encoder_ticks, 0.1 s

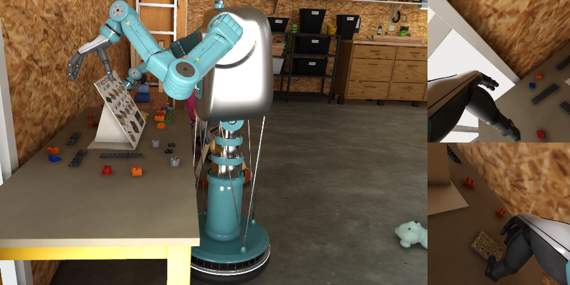R joints 62 57 -85 62 100 -24 -23, 557 -439 752, 0 1 -100, 96 27 0, 36, tips 15 12 111, 15 82 113, 6 43 75. L joints 48 50 -17 119 47 -101 36, 501 328 1041, 0 0 -100, -100 -8 0, 96, tips 15 12 123, 21 -106 124, 4 -106 125. Torso joints 301. Base. Camera 222 1543 1223, -10 -95 -31, -100 9 5
2752,2697,1086,2753,3189,1780,1789,36,15,12,111,15,82,113,6,43,75,2592,2618,1860,3406,2583,894,2458,96,15,12,123,21,-106,124,4,-106,125,301,0,0,2048

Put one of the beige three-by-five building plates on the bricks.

2716,2667,1114,2704,3225,1789,1728,36,15,12,111,15,82,113,6,43,75,2592,2618,1860,3406,2583,894,2458,96,15,12,123,21,-106,124,4,-106,125,301,0,0,2048
